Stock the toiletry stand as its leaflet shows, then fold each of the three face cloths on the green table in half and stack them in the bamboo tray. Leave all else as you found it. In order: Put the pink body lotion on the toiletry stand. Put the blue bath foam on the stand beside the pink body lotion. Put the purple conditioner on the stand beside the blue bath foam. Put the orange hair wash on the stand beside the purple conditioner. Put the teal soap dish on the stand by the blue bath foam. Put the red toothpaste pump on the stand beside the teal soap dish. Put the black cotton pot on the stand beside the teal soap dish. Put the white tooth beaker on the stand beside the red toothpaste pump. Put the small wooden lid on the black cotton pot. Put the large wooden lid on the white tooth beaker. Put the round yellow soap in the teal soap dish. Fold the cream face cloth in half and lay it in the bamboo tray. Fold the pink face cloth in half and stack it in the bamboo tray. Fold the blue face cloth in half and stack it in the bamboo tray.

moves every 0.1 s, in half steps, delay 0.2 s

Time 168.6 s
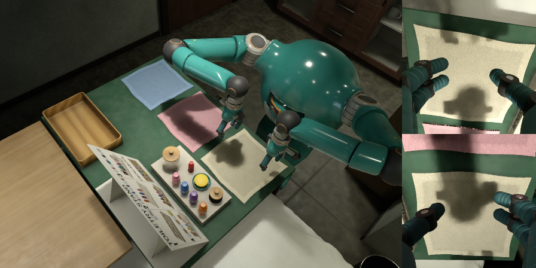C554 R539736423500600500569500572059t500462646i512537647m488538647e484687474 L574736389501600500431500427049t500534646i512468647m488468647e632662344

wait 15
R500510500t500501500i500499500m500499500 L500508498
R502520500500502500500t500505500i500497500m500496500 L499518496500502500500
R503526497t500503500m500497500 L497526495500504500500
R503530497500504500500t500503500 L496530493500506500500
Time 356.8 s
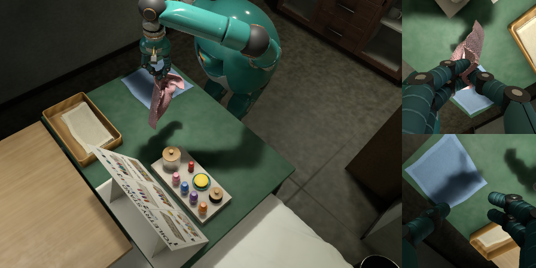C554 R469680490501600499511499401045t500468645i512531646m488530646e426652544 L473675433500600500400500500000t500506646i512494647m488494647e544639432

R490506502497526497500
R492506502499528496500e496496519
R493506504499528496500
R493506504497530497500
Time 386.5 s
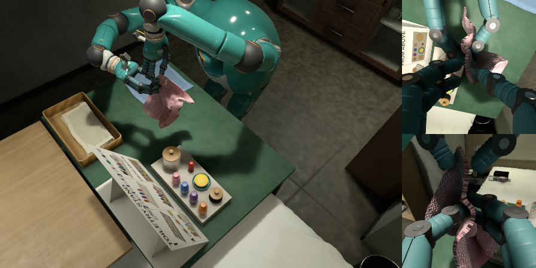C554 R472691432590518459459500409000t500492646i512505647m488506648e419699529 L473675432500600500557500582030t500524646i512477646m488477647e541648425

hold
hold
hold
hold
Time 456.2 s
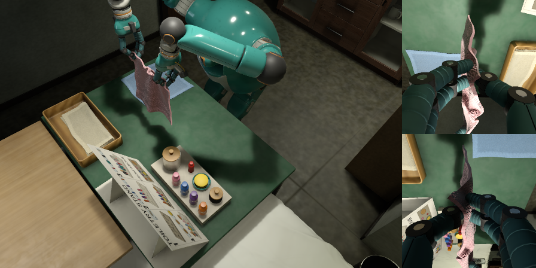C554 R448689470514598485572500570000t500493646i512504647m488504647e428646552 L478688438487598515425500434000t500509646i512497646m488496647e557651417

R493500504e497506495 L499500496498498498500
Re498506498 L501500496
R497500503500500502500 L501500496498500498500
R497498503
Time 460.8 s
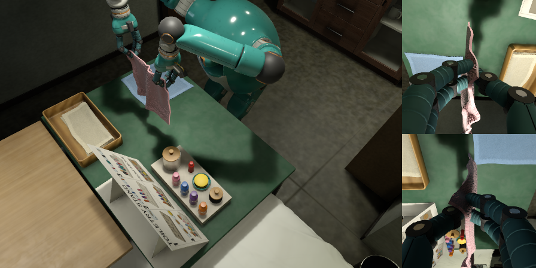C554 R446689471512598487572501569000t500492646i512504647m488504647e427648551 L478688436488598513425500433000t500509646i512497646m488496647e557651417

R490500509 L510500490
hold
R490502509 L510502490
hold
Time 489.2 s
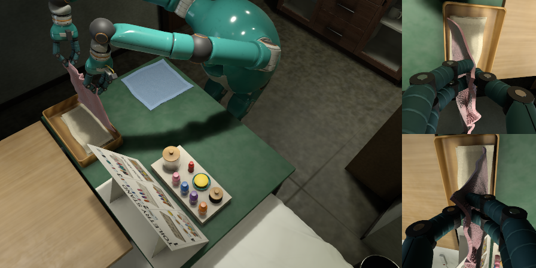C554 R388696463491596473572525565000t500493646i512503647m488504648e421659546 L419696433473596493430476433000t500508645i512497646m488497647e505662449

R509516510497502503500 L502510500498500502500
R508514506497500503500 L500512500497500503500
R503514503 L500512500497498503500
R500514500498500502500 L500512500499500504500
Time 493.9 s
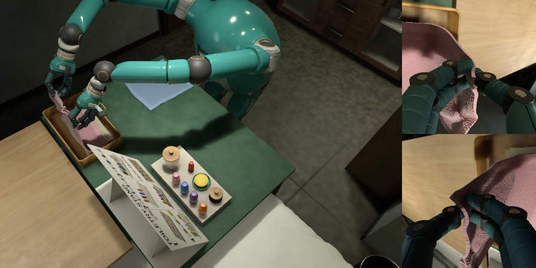C554 R371724446464579450563560549000t500493646i512503647m488504647e415673547 L399723413448579468446440440000t500507645i512497646m488497647e504679441

R492524494 L491524490
R495524497 L496524493498498502500
R498522498 L497522497
R500518502 L500518500502500500500
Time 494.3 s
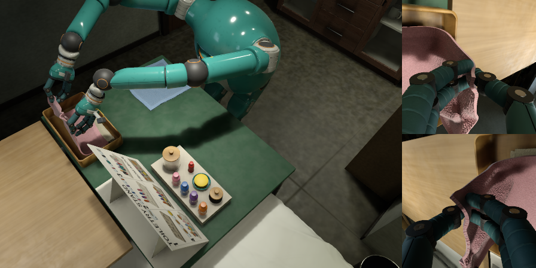C554 R370729445462577449563562547000t500493646i512503647m488504647e415676545 L397729411446577466448438442000t500507645i512497646m488497647e502683442

R505518505502500498500 L505518503
R506516507503498497500 L507516505503502497500
R508516506505498497500 L507516503503502495500
R508516506505500495500e502498498 L507518505505500495500
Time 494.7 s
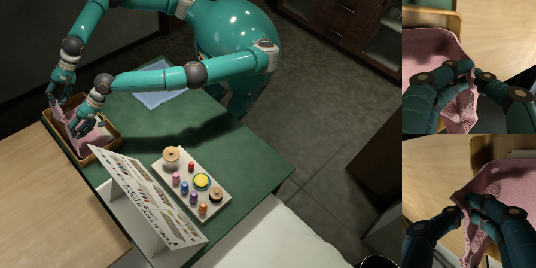C554 R370733445463578449563561548000t500493646i512503647m488504647e415677545 L397733411446578467447439441000t500507645i512497646m488497647e503684441

R510518508505500495500 L510520508505500495500
R510518510505498495500 L510518508505500495500
R513522511506498492500 L512520509505502493500
R513520513506500492500 L513520513506502492500
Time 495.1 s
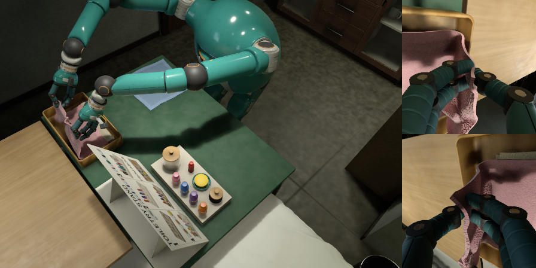C554 R372737447466581452565557551000t500493646i512503647m488504647e415677545 L399737412449581470445443439000t500507645i512497646m488497647e503686440

R515518513506500492500 L515520511506500492500
R515518513506498492500 L515518511506500492500
R513518511506498492500 L513520511508502492500
R511518512507498494500 L510518510508502492500
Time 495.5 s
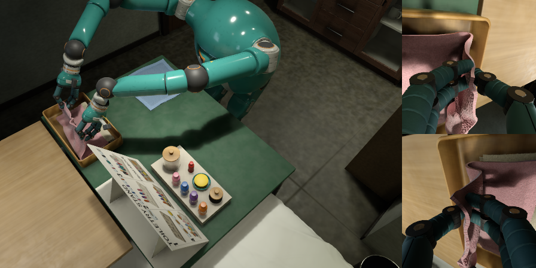C554 R375741449471585456567551554000t500493646i512503647m488504647e414678546 L402741415454585474441448437000t500507645i512497646m488497647e504686439

R511518512507498494500 L510518510506502492500
R511518512506498492500 L510516510506502492500
R509516510506498492500 L510516510507502494500
R508516508506500492500 L508516508505500495500
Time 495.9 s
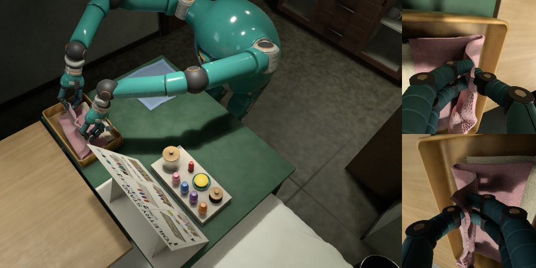C554 R378746452476588460569545557000t500493646i512503647m488504647e414680546 L405745417458588479438455436000t500507645i512497646m488497647e503688439

R510516508507500494500 L510516508505500493500
R510516508505498495500 L508516508505500493500
R508516508505498495500 L508516506505502495500
R506514507505500495500 L508514506505502495500
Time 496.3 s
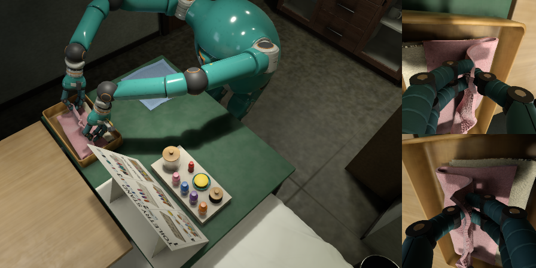C554 R380749454480591464570539559000t500493646i512503647m488504647e414681545 L407748419462591483435461434000t500508645i512497646m488497647e503690440

R505510505505500495500 L507510505505500495500
R505506503 L503508503
hold
hold
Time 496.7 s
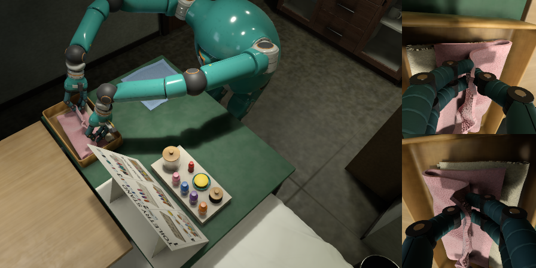C554 R381752455484593467571534561000t500493646i512503647m488504647e414682545 L408751421466593486434466434000t500508645i512497646m488497647e502692441

hold
Rt500520489i500485492m500484492 Lt500481490i500512494m500515492
Rt500508494i500496496m500496496 Lt500493495i500501497m500503496
Rt500494499i500510499m500509499 Lt500507499i500489500m500490499
Rt500488500i500514500m500514500 Lt500512500i500485501m500485500
Rt500487501i500515501m500514500 Lt500513501i500485501m500485500
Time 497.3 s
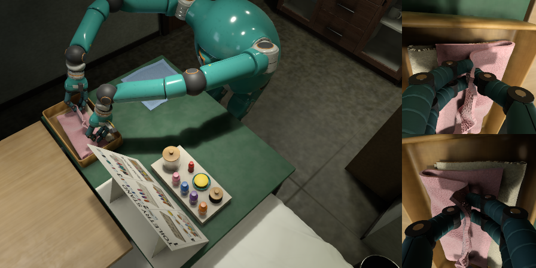C554 R382752455484593467571534561000t500492645i512505646m488506646e414682545 L408752421466593486434466434000t500508644i512494645m488494646e502692441

Rt500492500i500509500m500509500 Lt500508501i500491501m500491500
R500500500i500503500m500503500 Lt500502500i500497500m500497500
hold
Rt500501500 Lt500499500i500501500
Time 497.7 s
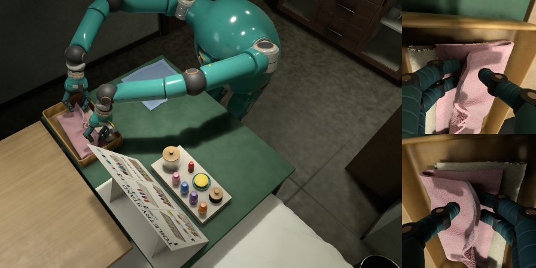C554 R382752455484593467571534561021t500480645i512518647m488519647e414682545 L408752421466593486434466433021t500519645i512481646m488481646e502692441

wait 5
L502500502
R500498502 L503498503
R502496502498500500500 L503496503498500502500
R503492503498500502500 L505496505
R505492503498500502500 L508494506498500502500
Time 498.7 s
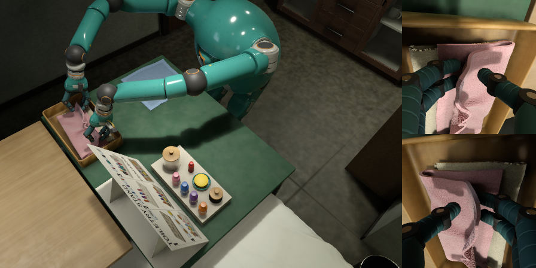C554 R382752456484593467571534561020t500481645i512518647m488518647e414682546 L409751421466593486434466434020t500519645i512482646m488482646e503691439

R505490505497500503500 L508492508497500503500
R506488507497500503500 L508490508497500503500e515474486
R506486507497500503500 L510488510498500502500
R508486506 L511484512498500502500
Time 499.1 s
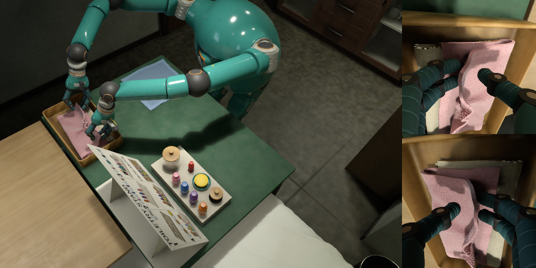C554 R383750456482592465571537560020t500481645i512518647m488518647e413680548 L410750423464592484434463434020t500519645i512482646m488482646e506687435

R509484510498502502500 L513482511498500502500
R510480510 L513478513498500502500
R510478510498500502500 L515476513498498502500
R513474511 L514474515
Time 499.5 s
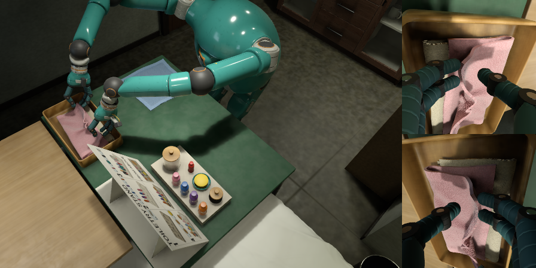C554 R384746458480591463571539559020t500481645i512518647m488518647e413677552 L413747425462591483435461435020t500519645i512482646m488482646e510681432

R513470511502500502500 L514470515501500496500
R515464511506500499500 L514462515501502494500
R517460512510498498500 L516456515502502491500
R517456512512498497500 L516456515502500489500
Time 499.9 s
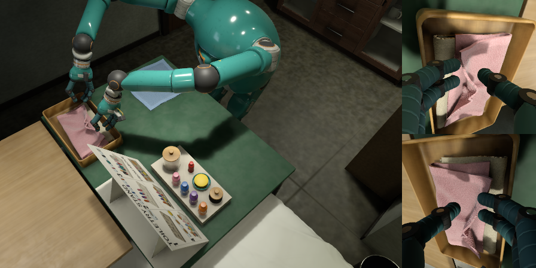C554 R387740461479591464570540559020t500481645i512518647m488518647e414673554 L416740428463591482435461435020t500519645i512482646m488482646e512676432

R515458511512498497500e510474491 L514458515503500487500
R512466508509500496500e511476493 L511464514502502489500
R508476506507500496500 L508476508502502491500
R505486503506500499500 L505484503
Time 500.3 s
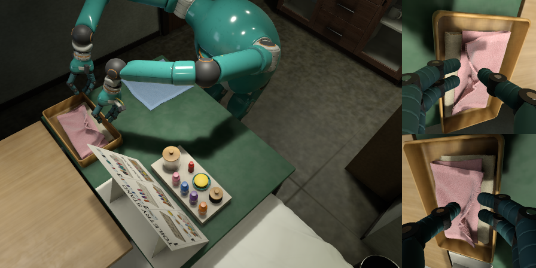C554 R390732463481594471570534563020t500481645i512518647m488518647e415668554 L419731431470594484432467434020t500519645i512482646m488482646e512672434

hold
R500498500
hold
hold
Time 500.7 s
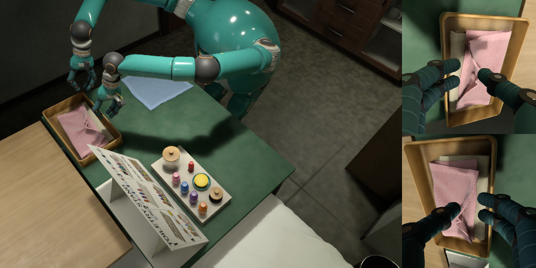C554 R391729464482595474570531564020t500481645i512518647m488518647e416667553 L420728432472595485431469435020t500519645i512482646m488482646e511671435

R498504490498500498500t500504500i500495500m500495500 L498504498t500496500i500504500m500504500
R495508477495500497500 L497506497502500500500
R492512457491500498500t500504500i500495500m500494500 L494510491506500501500t500496500i500504500m500504500
R491516443489500496500t500504500i500495500m500494500 L493512487507500505500t500496500i500504500m500504500
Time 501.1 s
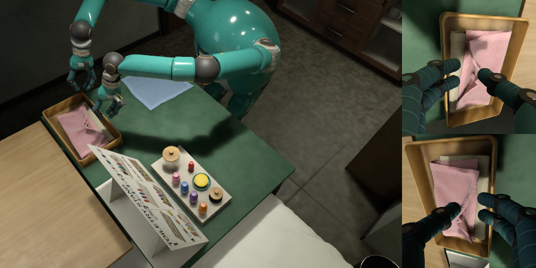C554 R391729463483595473571531564016t500483645i512516647m488517647e416668551 L420729432472595485431469435017t500517645i512484646m488483646e511671435

R491520434487500497500t500504500i500495500m500494500 L493516487509500504500t500496500i500504500m500504500
R491522432487502497500t500504500i500495500m500494500 L493518485509500504500t500496500i500504500m500504500
R493524434489502496500t500504500i500495500m500494500 L490520484507500505500t500496500i500504500m500505500
R494524440489500498500t500504501i500495500m500495500 L490520484505500505500t500496500i500504500m500505500
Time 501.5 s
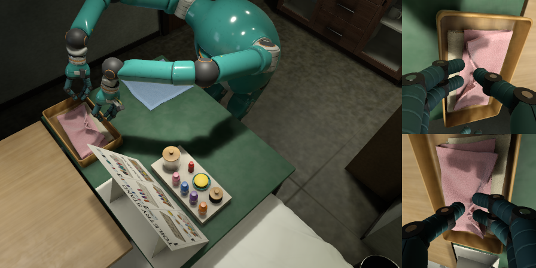C554 R389733450485593465572534561005t500488645i512510647m488510647e417674541 L418732429470595491431472433007t500512645i512488646m488488646e511675433

R501526449490500500500t500504501i500496500 L489520486505500503500t500496500i500504500m500505500
R504530454492502502500t500501500i500499500 L489520486505500503500t500496500i500504500m500505500
R505534458494502501500t500506497i500494498m500495498 L487524487t500499500i500501500m500501500
R507536459t500511494i500490496m500491496 L486524485500500502500t500492497i500506498m500506498
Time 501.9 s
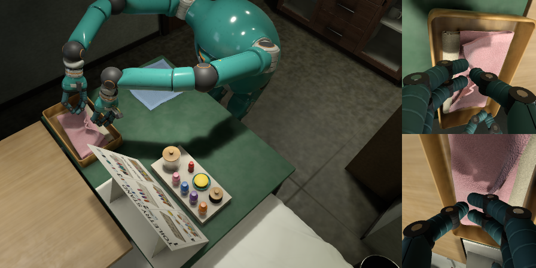C554 R389738438486590459572537558000t500492646i512505647m488505647e419680532 L416736426468595495432473432000t500508645i512493646m488493647e510680433

R509536469496500499500t500519489i500484492m500485492 L487526489500500502500t500485493i500512495m500511495
R509532477t500517491i500487493m500487493 L489524488502500502500t500481489i500515492m500516492
R508528490t500509496i500493497m500493497 L492522492t500488493i500510495m500511495
R510522498500500498500t500502499i500498499m500498499 L492522494t500495497i500504498m500505498
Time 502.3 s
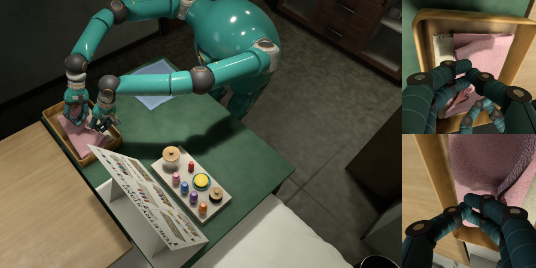C554 R390746430486589457573539556000t500496644i512501645m488501646e422686526 L413741423466594496432473432000t500503644i512497645m488497646e507685435

R509518504502500498500t500499500i500501500m500501500 L494520493500500500500t500501501i500499501m500499500
R510514506503498497500t500503499i500498499m500496499 L495520495502500498500t500501501
R512510508505498495500t500511494i500491495m500489495 L497518497
R512506509506498492500t500518490i500485493m500483492 L498516500m500501500
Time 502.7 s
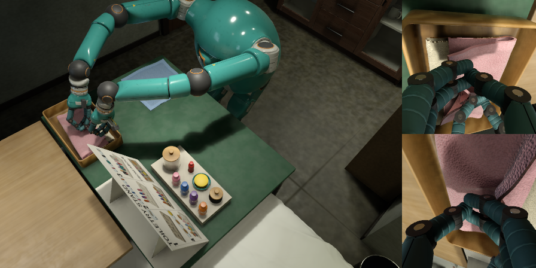C554 R392750429487589457573538557000t500495644i512503646m488503646e421687526 L412746422467594497432474431000t500504644i512496646m488496646e504689438

R511504512508498492500i500486493 L500512498500500500500
R513502511508496492500m500486492 L500512500502502498500
R513502511508496492500m500486492 L500512500t500499499
R511502512506498492500 L500512502m500502499
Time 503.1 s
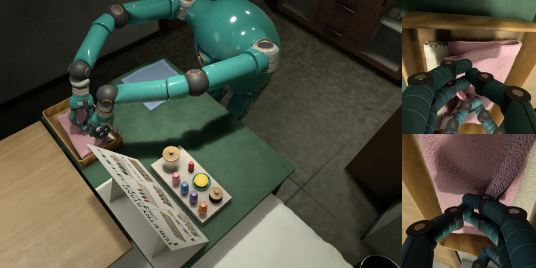C554 R395752432493592461574531560000t500497643i512500645m488500646e422688525 L411749422468595498432475431000t500504645i512495646m488496646e503691439

R510504510506498492500 L502510500502500500500i500502499
R508504508506498492500 L502510500
R508506508508498492500 L500512502502500498500
R508506508508496492500 L500510500502500498500
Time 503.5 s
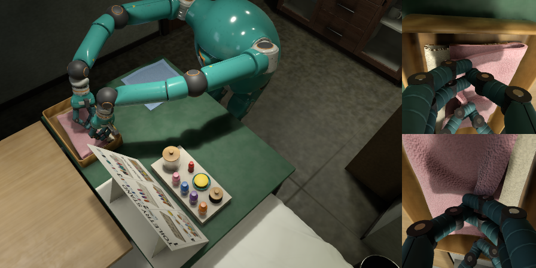C554 R397752434499594466574524563000t500497643i512500645m488500646e422688524 L412751422469595499431477431000t500504644i512496646m488496646e503693439

R508506506507496494500 L500510502503500497500i500501500
R508506506505498495500 L502508502
R508506506505500495500 L502508502502502498500
R505506505503498495500 L502508502502502498500t500492496i500507497m500507497
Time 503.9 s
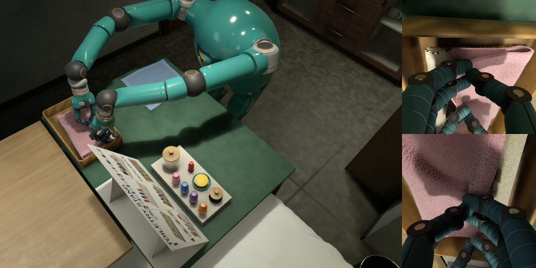C554 R399754436504596471574516565000t500497643i512500645m488500646e423690522 L412754422470596501431479431000t500504644i512496646m488496646e501695442

R505506505503498497500 L501510504502500498500t500484492i500512494m500513494
R503506503503500497500 Lt500482489i500514492m500515492
R502504502 Lt500483490m500514493
L500500500i500513493
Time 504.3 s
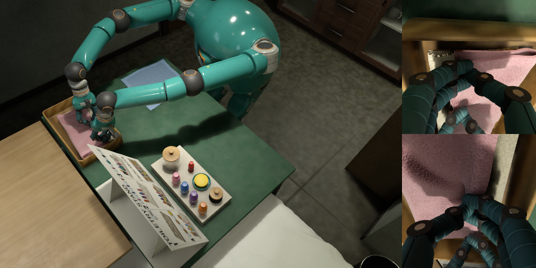C554 R400755437507596474574512566000t500497643i512500645m488500645e424691522 L412755423472596502430481431000t500502643i512497645m488498646e500696444

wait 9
R500500500
hold
hold
hold
hold
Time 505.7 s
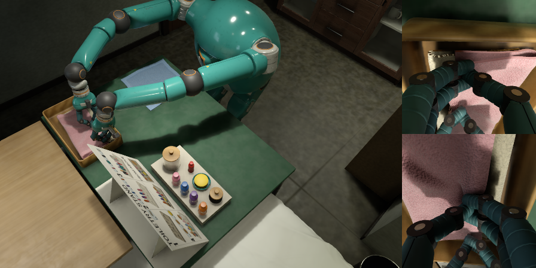C554 R400755437508596474574512566000t500497643i512500645m488500645e424691522 L412755423472596502430481431000t500501643i512498645m488498645e500696444

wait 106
R500496500t500514492i500490494m500489493 L500496500t500487492i500510494m500511494
R500490500t500497499i500507500m500506500 L500488500502500500500t500504500i500494500m500495500
R498480502498500502500t500473502i500527502m500525502 L500478500t500523503i500476502m500477502
R498474502t500466503i500533502m500539501 L500474500502502498500t500536503i500463502m500463501
R498472502501500504500t500467502i500528502m500534501 L502470500t500532502e479496542
R500470502t500481500i500521500m500522500 L503468503t500522500i500480500m500479500e491488514
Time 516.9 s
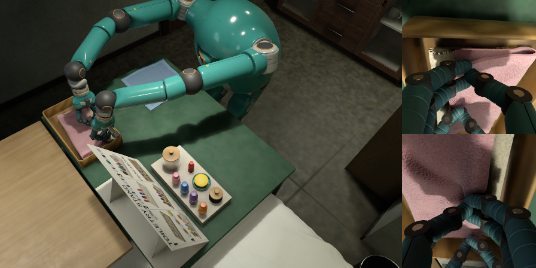C554 R400752438507596474574513566011t500484645i512514646m488512647e423688523 L412752423472596503430482431009t500513645i512486646m488487646e498695447

R501464506500500502500 L505462503500500498500e504478491
R505462511500500502500 L507460505m500496500e514468470
R508456519503500503500 L513456513499500496500e530458452
R510452526505500503500 L523452519499500494500
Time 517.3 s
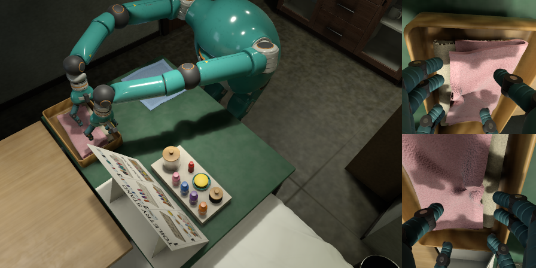C554 R400745438505596474574514566063t500459646i512539647m488540647e423684525 L413745423473596504429483432063t500541646i512460647m488460647e499691447

R514454536505500503500e490458535 L531456526499500494500
R515454540503500503500 L533454529499500494500
R518468543505500503500 L534466531499500494500
R518480545507500503500 L534480533499502494500
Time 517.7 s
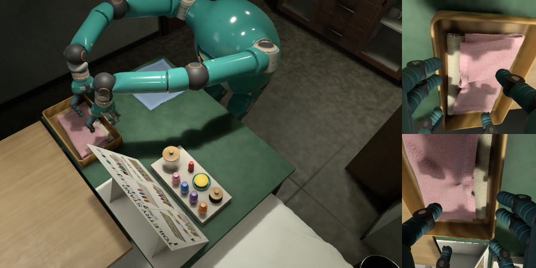C554 R403735445502597477574514566065t500458646i512541647m488541647e420675532 L418735427477597502429484432065t500541646i512460647m488459647e506680437

R519488549507500503500 L537490537498502492500
R521496557506500501500 L541496544500500492500
R526500568508500500500 L545498553500500490500
R530500577510500500500 L550500558500502490500
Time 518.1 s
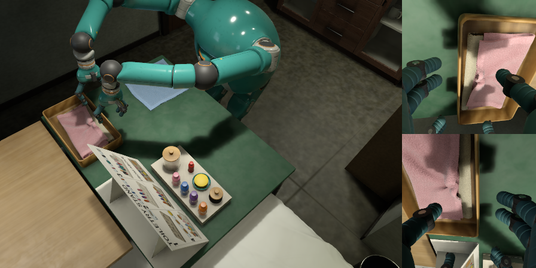C554 R407731455500598481573513567065t500458646i512541647m488541647e418670542 L426731435482598500427487433065t500541646i512460647m488459647e513674431

R536500584512500499500 L553500564499502488500
R536500588514500499500e496478562 L557498569501502487500
R537500592514502499500 L558500573501502487500
R537500592514502499500 L558500573501502487500
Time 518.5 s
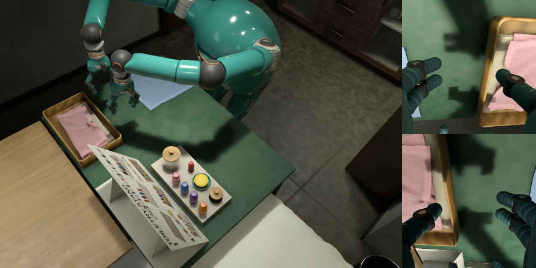C554 R414731472499599488573509567065t500458646i512541647m488541647e416666556 L438731448489599499426491433065t500542646i512460647m488459647e517669429

R537500590512500499500 L557500571502502489500
R536500586510500500500 L555498570502502491500
R533500581508500498500 L552498564501502494500
R531500573506500499500 L547500561501502494500
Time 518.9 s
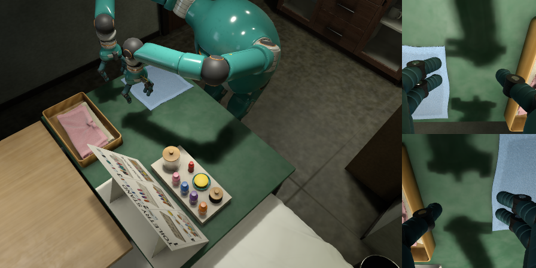C554 R422731492499600496574503567065t500458646i512541647m488541647e416664571 L451731463497600500425497434065t500542646i512460647m488459647e519665429

R532504567e508498554 L542504556e502482510
R533508562 L541508554
R534514560502500498500 L541514552
R534518560 L539518553
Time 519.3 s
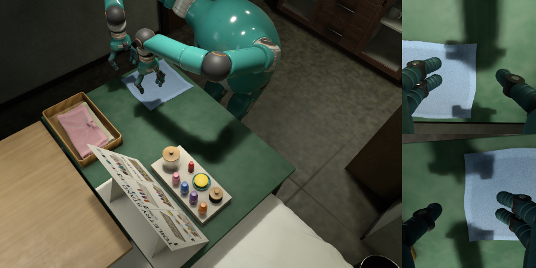C554 R429732508499600499574501567065t500458646i512541647m488541647e417665584 L461731475500600499424499435065t500542646i512460647m488459647e520661431

R533522556 L537522553502500500500
R532524552 L536522549
R531522546 L532522542
R527520539 L526520535
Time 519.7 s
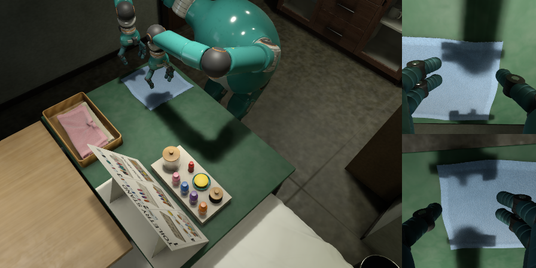C554 R436736520500600499574500567065t500458646i512541647m488541647e419668594 L469735487500600500424500435065t500542646i512460647m488459647e518661433

R518516527 L520516526
R512510516 L512510518
R506506507 L506506507
R502502502
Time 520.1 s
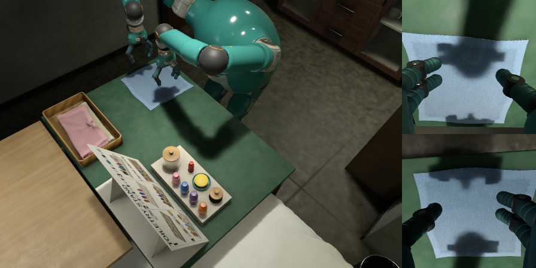C554 R441740528500600500574500567065t500458646i512541647m488541647e420670599 L475739493500600500424500435065t500542646i512460647m488459647e517661434

hold
hold
B497500500
B489500500
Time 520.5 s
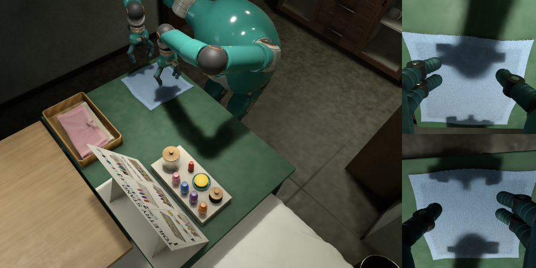C554 R442740528500600500574500567065t500458646i512541647m488541647e420670600 L475740494500600500424500435065t500542646i512460647m488459647e516661434

L500498502 B483500500
B485500500
hold
hold
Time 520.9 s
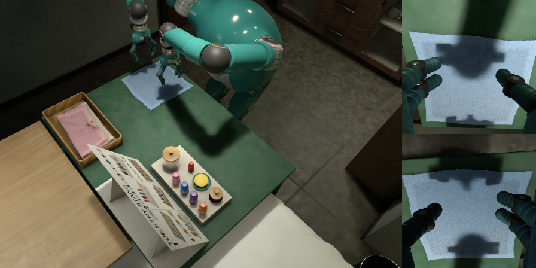C554 R446740532500600500574500567065t500458646i512541647m488541647e424670603 L479739498500600500424500435065t500542646i512460647m488459647e520661438

hold
hold
hold
hold
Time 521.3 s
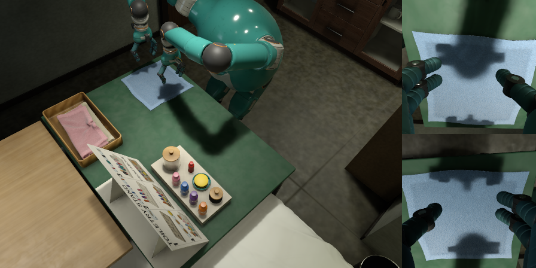C554 R445740532500600500574500567065t500458646i512541647m488541647e424670603 L479740498500600500424500435065t500542646i512460647m488459647e520661438

hold
R498512498 L497510497
R498522498 L495522495
R496532499 L492534494
